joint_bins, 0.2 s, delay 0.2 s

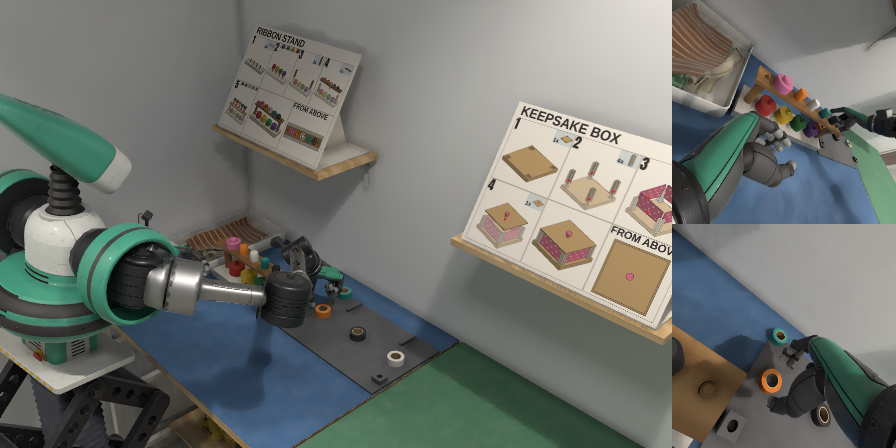R joints 78 47 -87 89 44 -56 63, 613 -205 60, 0 2 -100, 99 -10 -1, 56, tips 15 11 125, 24 82 125, 7 82 125, -10 41 66, -22 40 60. L joints 0 13 5 108 73 -63 29, 460 106 90, -6 -97 -24, -96 -1 26, 22, tips 15 -28 124, 21 -66 126, 4 -66 125, -13 -66 122, -27 -68 109. Torso joints 243. Base. Camera -641 -1279 1165, 68 56 -47, 64 -77 1

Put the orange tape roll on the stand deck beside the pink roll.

128 128 128 128 128 128 128 148 128 128 128 128 128 128 128 128 128 128 128 128 128 128 128 128 128 128 128 128 128 128 59 128 128 128 128 128 128 128 128 128 128 128 128 128 128 128 128 128 128 128
